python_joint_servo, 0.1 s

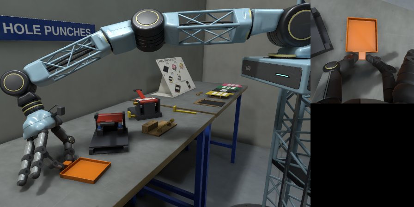R joints 11 87 46 40 -29 89 -54, 841 119 25, -48 24 -84, 38 92 5, 19, tips 0 -23 176, 30 123 158, 0 20 178, -30 123 158. Torso joints 615. Base. Camera 589 745 378, -6 -96 -26, -100 7 -1
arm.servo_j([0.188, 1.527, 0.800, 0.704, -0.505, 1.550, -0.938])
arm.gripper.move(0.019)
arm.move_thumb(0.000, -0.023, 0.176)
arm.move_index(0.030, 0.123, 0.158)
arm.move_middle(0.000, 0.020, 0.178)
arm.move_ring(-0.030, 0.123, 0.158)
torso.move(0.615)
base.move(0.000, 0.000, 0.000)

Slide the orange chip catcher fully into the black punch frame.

arm.servo_j([0.188, 1.528, 0.801, 0.705, -0.504, 1.546, -0.940])
arm.gripper.move(0.001)
arm.move_thumb(0.000, 0.001, 0.165)
arm.move_index(0.030, 0.117, 0.164)
arm.move_middle(0.000, -0.014, 0.160)
arm.move_ring(-0.030, 0.117, 0.164)
